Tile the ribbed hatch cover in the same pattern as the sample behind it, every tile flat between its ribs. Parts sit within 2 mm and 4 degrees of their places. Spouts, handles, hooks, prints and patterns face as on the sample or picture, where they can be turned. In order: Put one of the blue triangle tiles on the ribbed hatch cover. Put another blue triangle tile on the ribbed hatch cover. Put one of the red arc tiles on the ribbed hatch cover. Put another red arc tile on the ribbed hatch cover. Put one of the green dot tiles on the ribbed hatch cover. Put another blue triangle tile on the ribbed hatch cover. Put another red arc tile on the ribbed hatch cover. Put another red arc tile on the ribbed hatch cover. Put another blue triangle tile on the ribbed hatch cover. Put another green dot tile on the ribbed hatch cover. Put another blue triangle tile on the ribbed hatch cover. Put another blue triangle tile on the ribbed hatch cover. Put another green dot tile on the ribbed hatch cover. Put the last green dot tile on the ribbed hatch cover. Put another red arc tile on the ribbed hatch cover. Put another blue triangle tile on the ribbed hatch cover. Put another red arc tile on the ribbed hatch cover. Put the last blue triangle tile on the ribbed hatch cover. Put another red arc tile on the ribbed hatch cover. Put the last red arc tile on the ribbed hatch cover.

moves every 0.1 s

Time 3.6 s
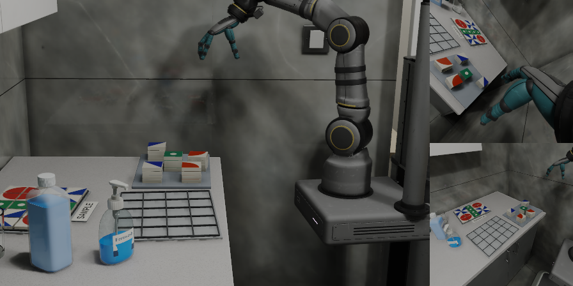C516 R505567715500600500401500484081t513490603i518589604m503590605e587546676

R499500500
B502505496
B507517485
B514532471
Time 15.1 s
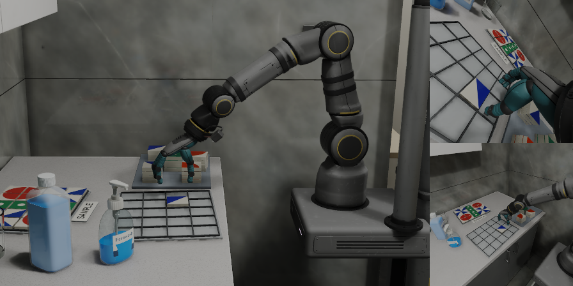C516 R478628627500600500400500490059t513503605i518575605m503575605e572547649

R485476569
R484483574500501500500
R483489576500502500500
R483494577
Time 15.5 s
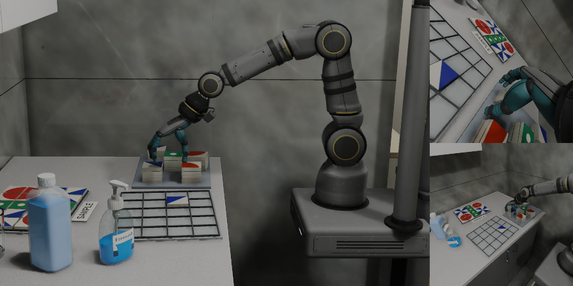C516 R473623649500600500400500492059t513503605i518575605m503575605e572547652

R482497577
R483499578500501501500
R483500577500502501500
R483501577
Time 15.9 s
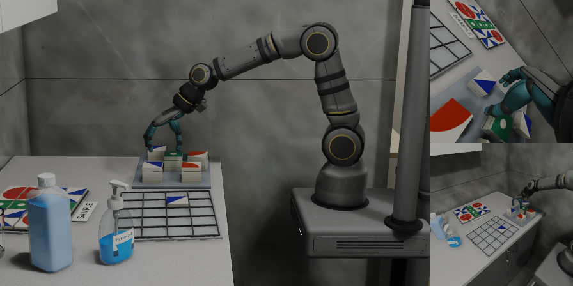C516 R468622669500600500400500493059t513503605i518575605m503575605e566549656

R483503577500502500500
R483507577
R483510576501502500500
R484513573
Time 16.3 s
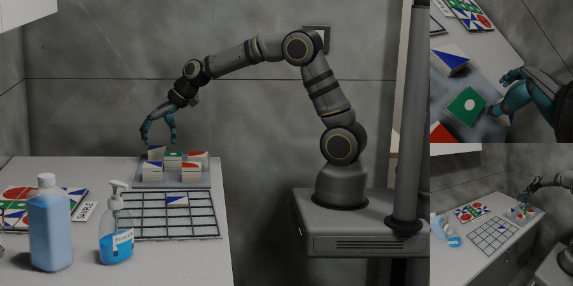C516 R463624694500600500400500495059t513503605i518575605m503575605e557554664

R487514563
R490514547
R494511529500501501500
R497507515
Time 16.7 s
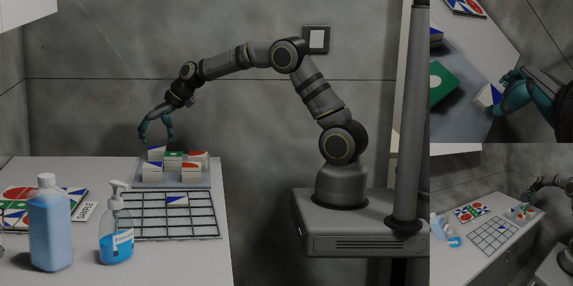C516 R460628708500600500400500496059t513503605i518575605m503575605e550560672

hold
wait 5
R500500499
hold
hold
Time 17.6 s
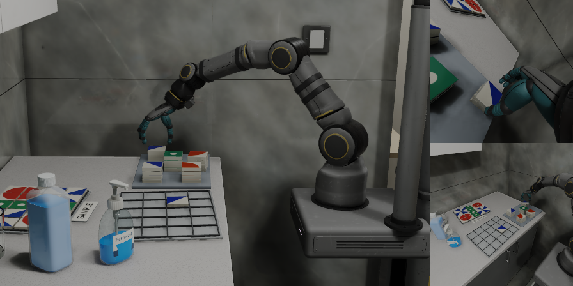C516 R460629709500600500400500496059t513503605i518575605m503575605e549560673

hold
hold
R500508499500501500500
R500515499500502500500
R500518499
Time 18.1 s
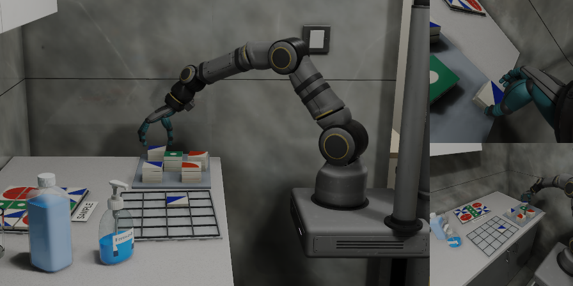C516 R460630709500600500400500497059t513503605i518575605m503575605e549560673

R500514500
R500509500
hold
hold
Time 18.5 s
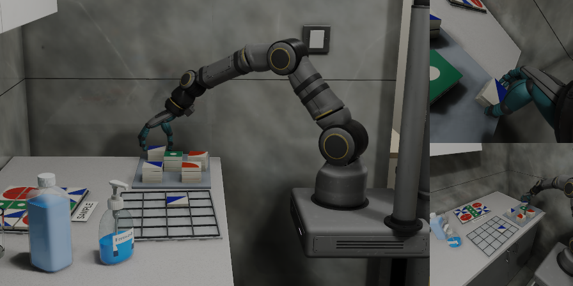C516 R460634709500600500400500498059t513503605i518575605m503575605e549561673

hold
hold
Rt500505500i500494500m500495500
hold
Ri500494500m500495500
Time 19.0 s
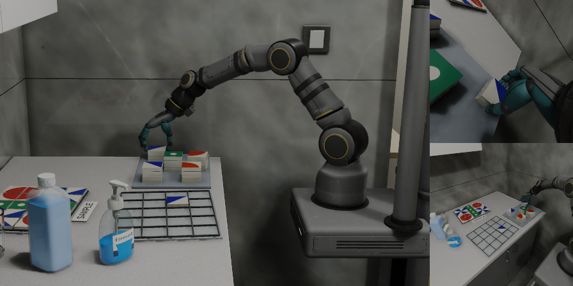C516 R460634709500600500400500498051t513507605i518570605m503571605e549561673

Rt500504500i500496500m500495500
Rt500504500
Rt500503500i500498500m500500499
Rt500507500i500496500m500499500
Rt500511499i500493499m500498499
